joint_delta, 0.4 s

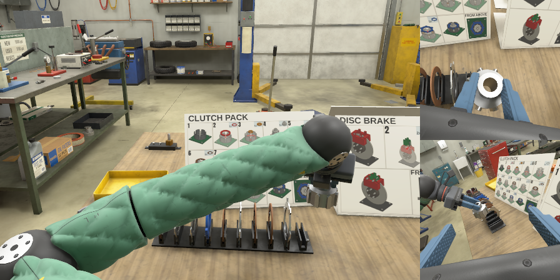R joints 61 57 -34 122 -76 47 -2, 702 -170 1122, 39 89 -22, 90 -42 -14, 110. L joints 89 50 -71 125 -115 76 51, 739 121 1004, 64 -28 -71, -40 -91 0, 33. Torso joints 469. Base. Camera 61 390 1359, 94 -2 -35, -2 -100 -1

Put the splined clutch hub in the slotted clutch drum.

L494590511488524476455467 B500500500
